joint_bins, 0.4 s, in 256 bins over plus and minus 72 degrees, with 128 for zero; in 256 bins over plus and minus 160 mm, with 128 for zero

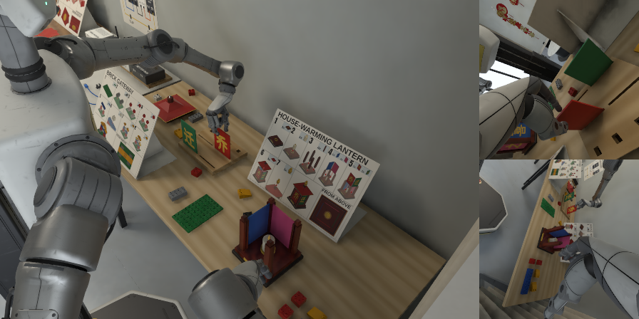R joints -46 53 43 135 -93 65 104, 289 -431 333, 42 -31 -85, 37 92 -15, 104, tips 9 -10 133, 25 112 135, 7 113 135, -11 113 131. L joints 69 40 -123 30 -23 93 -13, 620 324 141, 5 -37 -93, 99 16 -1, 13, tips 15 -30 134, 16 -71 135, 7 -47 80, -11 -43 71. Torso joints 864. Base. Camera 61 -699 1031, 40 63 -67, 85 -53 1

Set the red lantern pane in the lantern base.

128 128 128 128 128 128 128 255 128 128 128 128 128 128 128 128 128 128 128 128 126 126 128 124 129 129 127 0 128 125 127 128 132 127 128 128 128 128 128 128 128 128 128 128
